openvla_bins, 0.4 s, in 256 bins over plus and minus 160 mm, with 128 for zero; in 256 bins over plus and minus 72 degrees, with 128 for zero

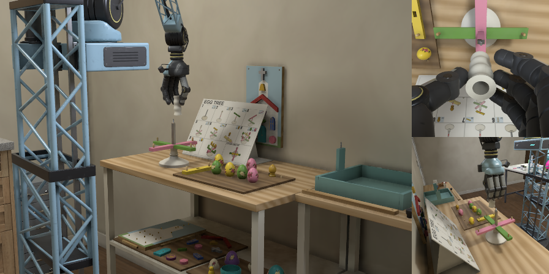R -125 -166 2440, 1 99 17, -66 -12 74, 31, tips 0 -28 176, 30 26 178, 0 26 179, -30 23 178. Camera 527, -1 -99 -16

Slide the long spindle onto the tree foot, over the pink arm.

116 135 119 128 128 128 26 128 131 128 128 127 128 128 127 128 128 128 128
